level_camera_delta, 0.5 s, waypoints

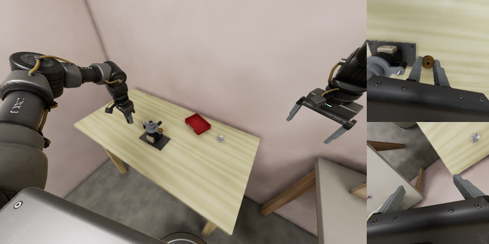R 422 344 318, 0 100 0, -54 0 84, 110. L -306 550 566, 1 100 0, -75 1 66, 25. Base. Camera 675, 0 71 71, 100 0 0

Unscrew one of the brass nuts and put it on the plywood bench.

R501500500 L466574501500628501490 B500500500
